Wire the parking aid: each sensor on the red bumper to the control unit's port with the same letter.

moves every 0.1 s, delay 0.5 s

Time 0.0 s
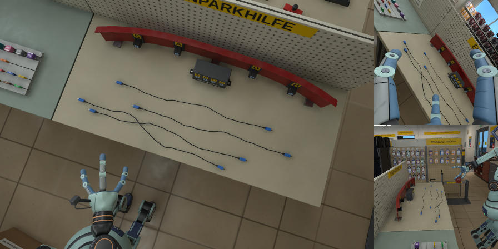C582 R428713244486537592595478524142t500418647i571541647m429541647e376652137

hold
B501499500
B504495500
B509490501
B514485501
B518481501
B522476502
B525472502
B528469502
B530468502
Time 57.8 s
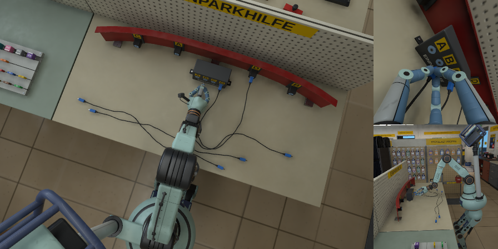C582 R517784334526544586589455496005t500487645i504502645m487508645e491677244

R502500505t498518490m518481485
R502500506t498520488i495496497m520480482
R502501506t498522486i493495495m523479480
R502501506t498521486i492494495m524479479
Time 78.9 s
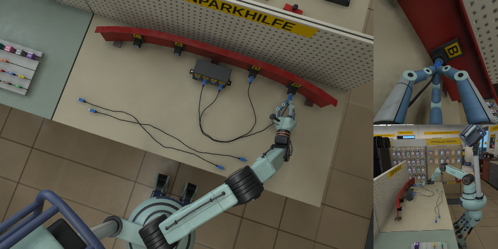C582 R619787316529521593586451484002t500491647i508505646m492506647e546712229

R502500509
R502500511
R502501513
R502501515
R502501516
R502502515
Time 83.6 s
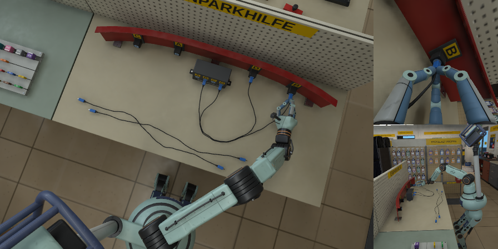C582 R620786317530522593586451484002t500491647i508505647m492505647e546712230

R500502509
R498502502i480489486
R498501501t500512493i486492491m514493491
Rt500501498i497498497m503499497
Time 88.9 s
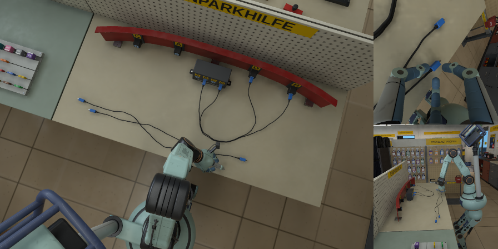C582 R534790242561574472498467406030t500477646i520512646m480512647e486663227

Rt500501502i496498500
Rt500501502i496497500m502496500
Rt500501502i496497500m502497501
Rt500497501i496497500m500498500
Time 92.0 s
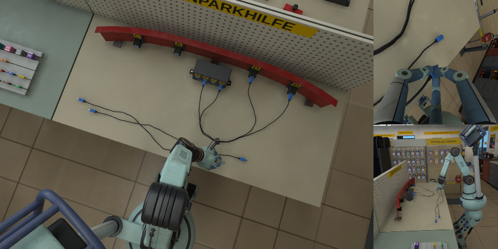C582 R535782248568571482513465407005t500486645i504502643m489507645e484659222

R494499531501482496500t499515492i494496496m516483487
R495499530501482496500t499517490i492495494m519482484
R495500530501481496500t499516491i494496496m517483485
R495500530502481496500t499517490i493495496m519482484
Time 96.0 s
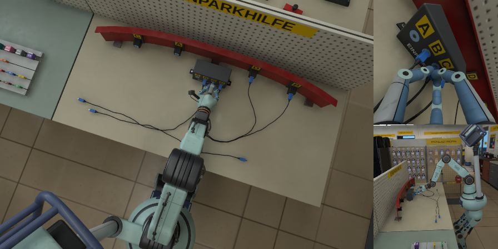C582 R528784335529546584589455494002t500489644i496498638m494509644e496678244

Rt500510500i510506510m501495501
Rt500512499m503494499
Rm504492499
Rt500513494i504500502m508489494
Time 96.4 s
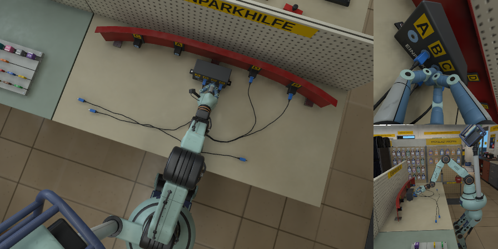C582 R529784337528546584589455494003t500493643i487492632m502505641e496679245

Rt500521488i495493494m518482485
Rt500503497i513504506m501492498
hold
hold
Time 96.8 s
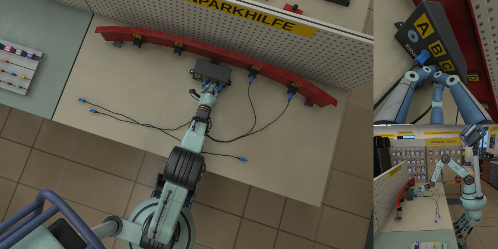C582 R529784337528546584589455494003t500492649i490497641m495509649e496679245

hold
Rt500504498i514505508m500494498
hold
Rm501493498
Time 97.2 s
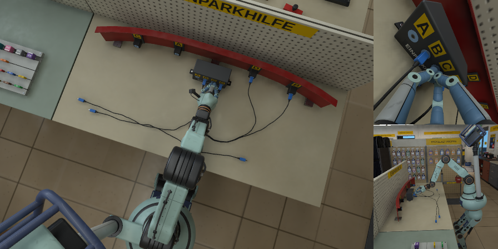C582 R529784337528546584589455494002t500495648i487497638m498508647e496679245

Rt500504498i513505508
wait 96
R498496492m502495498
R495492483499500500500t500502498i515505508m501496498
R492488476496501501500t500491499i525511509m491501499
R491488472492502503500t500484499i531514509m485505499
R492491472488502505500i529514509m486504499
R495499475485503505500m490501500
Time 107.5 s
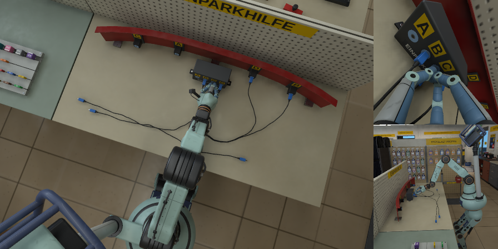C582 R529784337528546584589455494002t500493648i489497638m497508648e496679245

R500512490485503505500
R502521504487502505500t500499500
R503517508492502504500m499500500
hold
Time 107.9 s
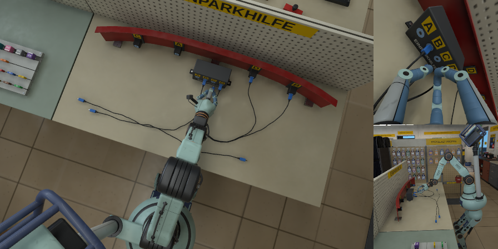C582 R526780327529551581590457495007t500485647i504503643m490510647e493671237

R500500499500500500500
hold
hold
R500500501
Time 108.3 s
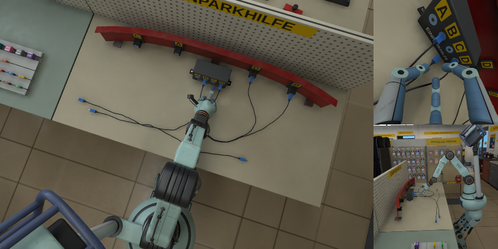C582 R525786322526570567593464501029t500477647i520511647m481511647e492669234

hold
R502503506
R506509515500499500500
R509513522
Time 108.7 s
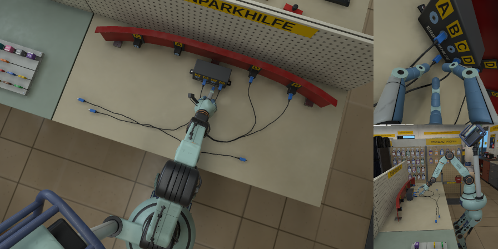C582 R525786322526570566594465500030t500477647i520511647m480511647e492669235

R510514523500499500500
R507513518
R504513511
R502511506
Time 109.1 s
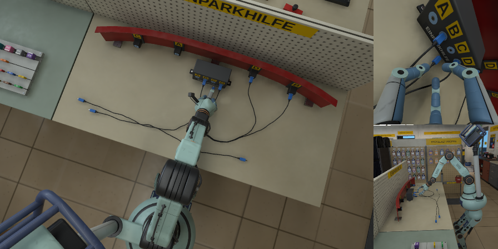C582 R526787324526570566594465500030t500477647i520511647m480511647e493670236

R501507502
R501505501t500503501i496498500m503497500
hold
Rt500503501i496498500m503497501
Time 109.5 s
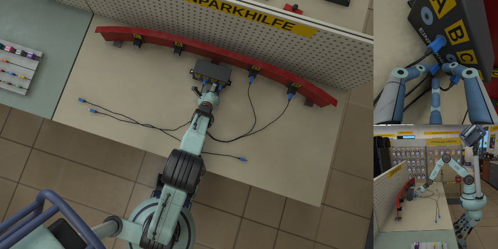C582 R529793332525570566594465502030t500477647i520511647m480511647e496677243

Rt500503501i495498500m502497501
Rt500503501i496498500m503497501
Rt500498501i495497500m500499500
Ri495497500
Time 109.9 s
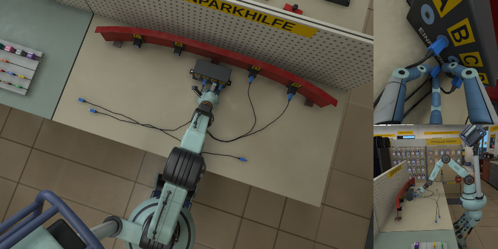C582 R529794333525570566594465502023t500481646i519511647m484511646e496679245

Ri495497500m499499499
Ri495497500
Ri495497500
Ri495497500
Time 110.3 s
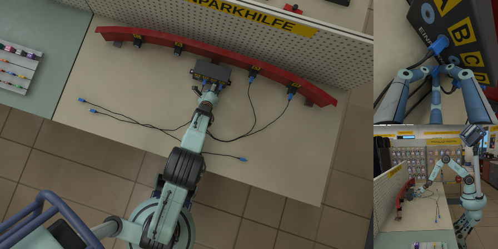C582 R529794333525570566594465502015t500485647i514508647m487509647e496679245

Rt500503499i495497497m504496498
Rt500506498i492495495m507495497
R500501500
R500496498
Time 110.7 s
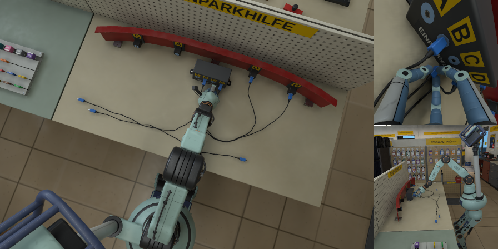C582 R529794333526570567593465502012t500484646i508505647m486509647e496679245

R499491496t500506498i491495495m507495497
R497487492t500507497i492496495m509494496
R495484485t500508497i492496495m510493495
R494483481t500509496i492495495m511493494
R496489486i491495494m512492493
Ri492495495
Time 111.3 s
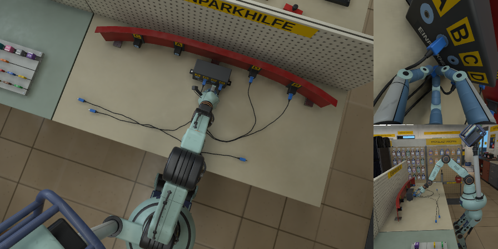C582 R530794333526570566593464502008t500485646i505503646m487508646e496678244

hold
hold
Rm511492494
R500499499501500499500t500511495i490495493m513491492
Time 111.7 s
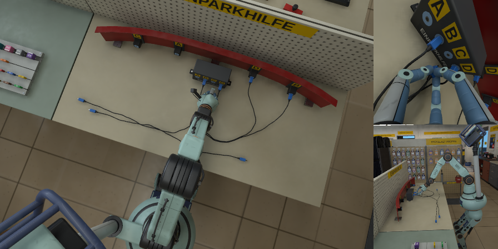C582 R528787327526570567593464502005t500486646i503501645m488508647e494672238

R498492496507498497500t500514493i486492490m517489489
R495485493514496495500t500514492i485492489m518488488
R493488493517496494500
R494496498517496494500t500513493i490494492m516487488
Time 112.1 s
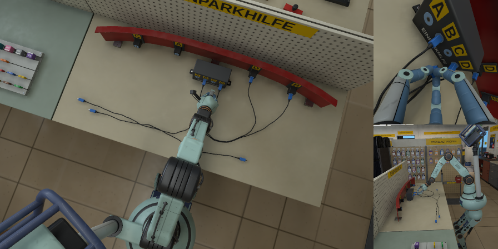C582 R527786326526570566593465502004t500486646i502501644m488508646e494671237

R498504509513497496500t500514492i488493490m517486487
R503507517508498498500t500500502i507504506m499496502
R503505513504499499500t500501502m499496502
Rt500503501m500495501
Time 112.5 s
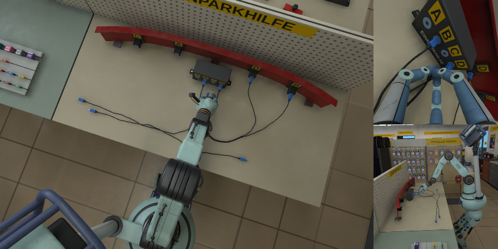C582 R527784325526565572592462501002t500487646i499500643m489509646e494670236

R500500500t500506499m504493499
Rt500508499m506493499
Rt500506498i504501502m504494497
Rt500507496i501500500m507492495
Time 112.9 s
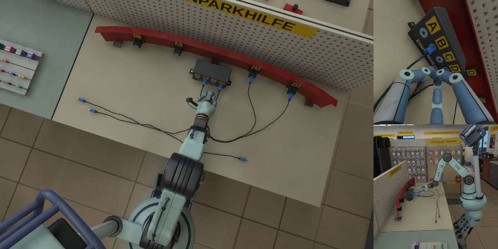C582 R526783328526545585589455496002t500488646i496498641m493509645e496675241

Rt500507496i501500500m508492495
R498497495t500505497i504502501m506494496
R496494486t500500498i508504502m502496497
R494490477497499501500t500491499i517510503m493501498
